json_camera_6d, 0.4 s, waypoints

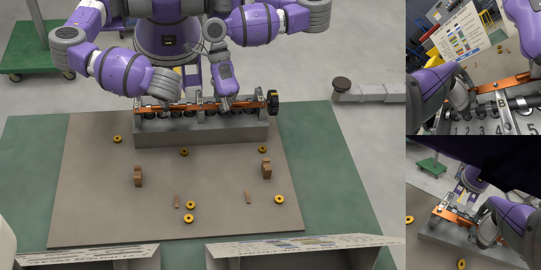R -103 -75 1194, -1 65 76, 6 -76 65, 1, tips 18 35 106, 19 57 108, 7 45 63, -10 42 56. L 53 -83 1204, -1 66 76, -37 -70 61, 1, tips 17 -35 106, 19 -57 108, 7 -45 63, -10 -43 56. Base. Camera 1001, 1 -65 -76
{"right": {"position": [-0.103, -0.075, 1.194], "rotation": [-0.998, -0.056, 0.030, 0.062, -0.761, 0.646], "gripper": 0.001, "thumb": [0.018, 0.035, 0.106], "index": [0.019, 0.057, 0.108], "middle": [0.007, 0.045, 0.063], "ring": [-0.010, 0.042, 0.056]}, "left": {"position": [0.053, -0.083, 1.204], "rotation": [-0.929, 0.272, -0.251, -0.370, -0.705, 0.605], "gripper": 0.001, "thumb": [0.017, -0.035, 0.106], "index": [0.019, -0.057, 0.108], "middle": [0.007, -0.045, 0.063], "ring": [-0.010, -0.043, 0.056]}, "base": [0.000, 0.000, 0.000]}

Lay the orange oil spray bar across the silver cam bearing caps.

{"right": {"position": [-0.104, -0.072, 1.199], "rotation": [-0.998, -0.055, 0.032, 0.063, -0.759, 0.649], "gripper": 0.002, "thumb": [0.018, 0.034, 0.106], "index": [0.019, 0.058, 0.108], "middle": [0.007, 0.044, 0.063], "ring": [-0.010, 0.042, 0.056]}, "left": {"position": [0.053, -0.078, 1.209], "rotation": [-0.927, 0.278, -0.251, -0.374, -0.705, 0.603], "gripper": 0.002, "thumb": [0.016, -0.034, 0.106], "index": [0.019, -0.058, 0.108], "middle": [0.007, -0.045, 0.063], "ring": [-0.010, -0.043, 0.056]}, "base": [0.000, 0.000, 0.000]}
